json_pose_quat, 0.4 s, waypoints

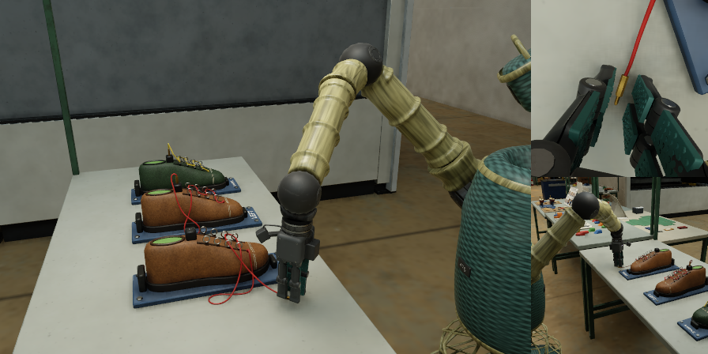R 662 135 852, 6 -3 -100, -51 -86 0, 20. Camera 767 969 1426, -6 -94 -35, -100 7 -1
{"arm": {"position": [0.662, 0.135, 0.852], "rotation": [0.008, 0.964, -0.264, 0.031], "gripper": 0.020}}

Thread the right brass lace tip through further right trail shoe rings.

{"arm": {"position": [0.691, 0.118, 0.850], "rotation": [0.015, 0.963, -0.264, 0.056]}}
